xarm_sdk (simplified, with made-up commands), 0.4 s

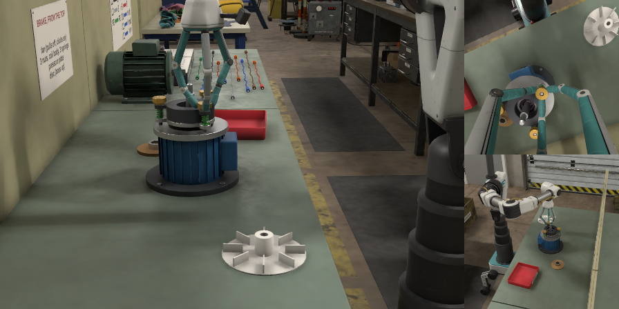R 469 -115 181, 0 0 -100, 78 63 0, 22, tips 0 -17 199, 15 9 199, -14 9 199. Base. Camera 429 1027 466, -1 -95 -32, -100 1 -1
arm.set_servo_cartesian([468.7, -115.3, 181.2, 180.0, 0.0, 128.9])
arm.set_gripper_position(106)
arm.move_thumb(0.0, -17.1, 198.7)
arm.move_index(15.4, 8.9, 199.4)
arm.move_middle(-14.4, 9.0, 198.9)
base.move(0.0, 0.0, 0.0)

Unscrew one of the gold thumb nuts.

arm.set_servo_cartesian([468.3, -116.1, 182.0, 180.0, -0.1, 116.6])
arm.set_gripper_position(112)
arm.move_thumb(0.0, -18.1, 198.7)
arm.move_index(16.5, 9.1, 199.4)
arm.move_middle(-15.6, 9.1, 198.9)
base.move(0.0, 0.1, 0.0)
